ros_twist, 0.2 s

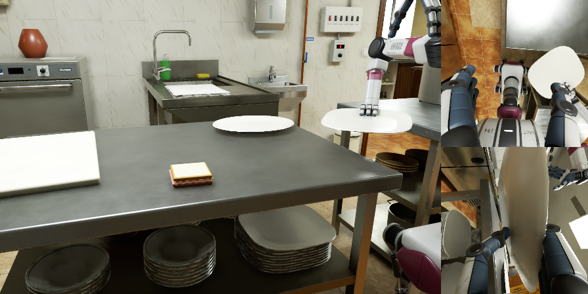R 284 -334 417, 68 71 19, -14 -13 98, 5, tips 0 -16 145, 23 8 144, 0 8 144, -23 5 145. L 461 -3 725, 0 0 -100, 0 -100 0, 126, tips 0 76 145, 23 -74 147, 0 -74 147, -23 -74 147. Camera 1223 732 701, -28 -91 -30, -95 30 0

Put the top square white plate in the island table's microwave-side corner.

right_twist: {linear: {x: 0.169, y: 0.148, z: 0.022}, angular: {x: 0.01, y: -0.01, z: -0.49}}
right_gripper: {position: 0.000}
right_thumb: {thumb_x: 0.000, thumb_y: 0.000, thumb_z: 0.000}
right_index: {index_x: 0.000, index_y: 0.000, index_z: 0.000}
right_middle: {middle_x: 0.000, middle_y: 0.000, middle_z: 0.000}
right_ring: {ring_x: 0.000, ring_y: 0.000, ring_z: 0.000}
left_twist: {linear: {x: 0.000, y: 0.001, z: 0.000}, angular: {x: 0.00, y: 0.00, z: 0.00}}
left_gripper: {position: 0.126}
left_thumb: {thumb_x: 0.000, thumb_y: 0.000, thumb_z: 0.000}
left_index: {index_x: 0.000, index_y: 0.000, index_z: 0.000}
left_middle: {middle_x: 0.000, middle_y: 0.000, middle_z: 0.000}
left_ring: {ring_x: 0.000, ring_y: 0.000, ring_z: 0.000}
